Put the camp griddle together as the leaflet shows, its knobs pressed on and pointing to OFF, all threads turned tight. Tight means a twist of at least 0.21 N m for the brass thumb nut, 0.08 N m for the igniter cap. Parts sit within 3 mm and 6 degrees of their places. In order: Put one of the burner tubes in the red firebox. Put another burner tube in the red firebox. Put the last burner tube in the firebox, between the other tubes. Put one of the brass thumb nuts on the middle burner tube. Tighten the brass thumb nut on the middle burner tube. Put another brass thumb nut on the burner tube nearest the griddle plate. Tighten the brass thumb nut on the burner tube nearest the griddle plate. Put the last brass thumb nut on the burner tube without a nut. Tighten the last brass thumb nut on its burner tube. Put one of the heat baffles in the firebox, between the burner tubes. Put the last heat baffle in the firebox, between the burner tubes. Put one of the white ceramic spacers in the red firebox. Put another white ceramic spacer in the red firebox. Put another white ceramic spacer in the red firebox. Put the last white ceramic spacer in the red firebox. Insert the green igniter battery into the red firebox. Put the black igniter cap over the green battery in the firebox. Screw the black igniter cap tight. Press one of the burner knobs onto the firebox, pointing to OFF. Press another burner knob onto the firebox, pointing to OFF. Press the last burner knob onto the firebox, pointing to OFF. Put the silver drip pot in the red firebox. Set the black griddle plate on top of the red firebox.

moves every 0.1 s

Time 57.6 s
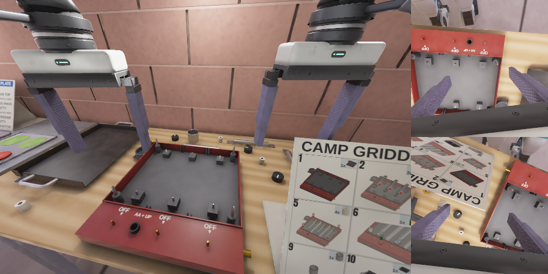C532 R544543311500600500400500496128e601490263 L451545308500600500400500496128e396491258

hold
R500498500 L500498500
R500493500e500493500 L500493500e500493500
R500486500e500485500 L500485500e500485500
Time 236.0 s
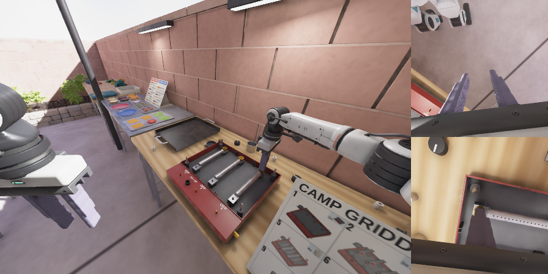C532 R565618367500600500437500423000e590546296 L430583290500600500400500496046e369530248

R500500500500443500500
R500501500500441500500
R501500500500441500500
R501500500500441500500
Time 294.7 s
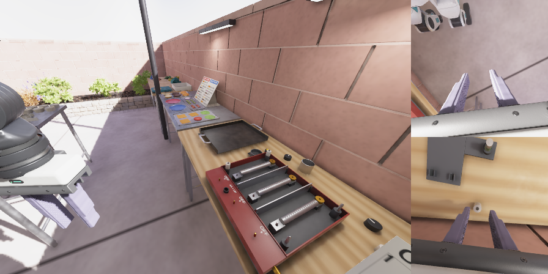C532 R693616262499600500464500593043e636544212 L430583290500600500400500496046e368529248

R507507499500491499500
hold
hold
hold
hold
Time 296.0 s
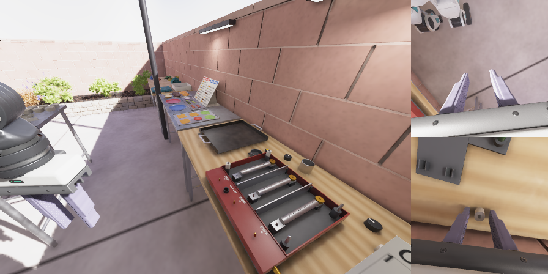C532 R693631261500600500460500592043e637544215 L430583290500600500400500496046e369529248

hold
R500499499500500500460
R500500499500500500460
R500500500500500500460
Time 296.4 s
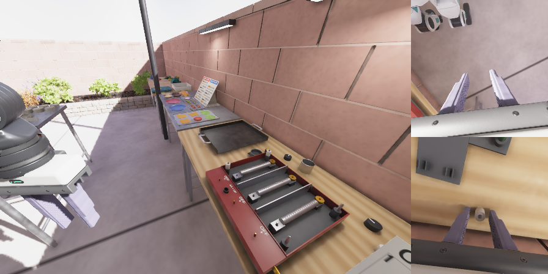C532 R693631261500600500460500592037e637544214 L430583290500600500400500496046e369529248

hold
R500500500500500500474
hold
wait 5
R493490503
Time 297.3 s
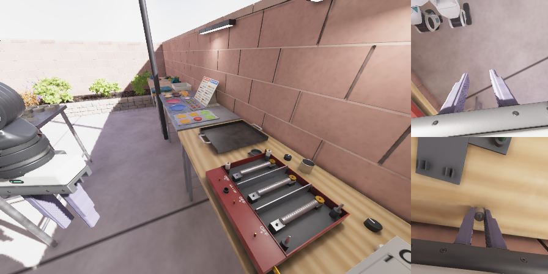C532 R693631261500600500460500592020e637544214 L430583290500600500400500496046e369529248

R485480507e497500487
R471477513e496500481
R457478520e496499481
R450481523e497498486
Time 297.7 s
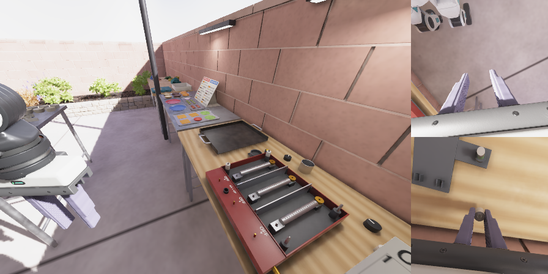C532 R681622266501600500460500592020e635545207 L430584290500600500400500496046e368530248

R448483524e498499492
R447485524e500499498
R446486525e501499503
R446486526e502500508
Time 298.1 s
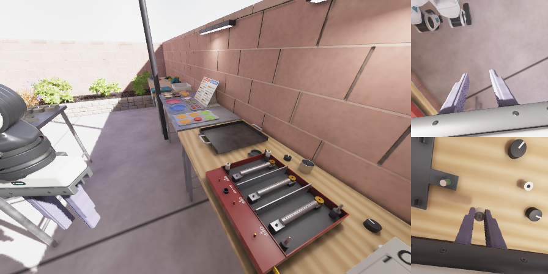C532 R658615277501600500460500592020e635544205 L430584290500600500400500496046e368530248

R447486526e504500514
R447486526e504500519
R447487526
R448486527
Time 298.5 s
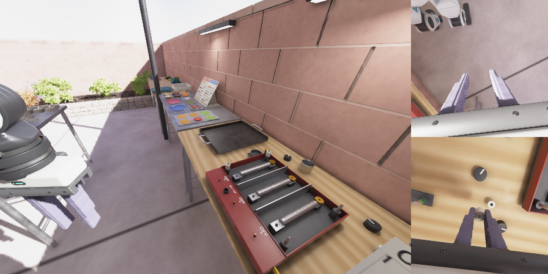C532 R635609288501600500460500592020e637544213 L430584290500600500400500496046e368530248

R448486526500501501500
R447486525
R447487524
R446487522
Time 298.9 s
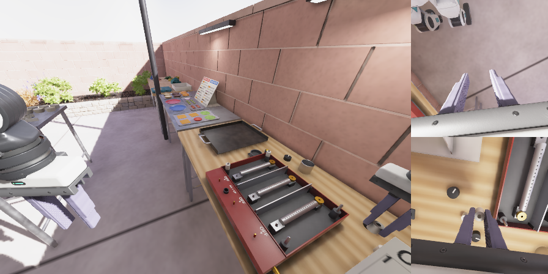C532 R612603299501600500461500592020e638543229 L430584290500600500400500496046e368530248

R445487520
R443489515
R442492510
R442496501e488493536
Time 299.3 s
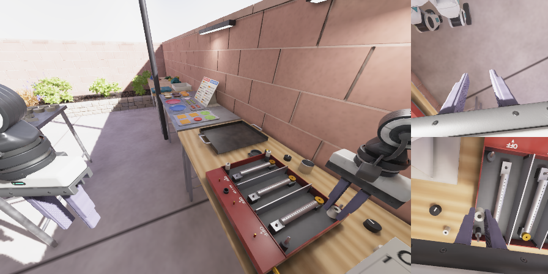C532 R587598305501600500461500592020e634542248 L430584290500600500400500496046e368530248

R442500492
R445505483
R451512476
R465517479
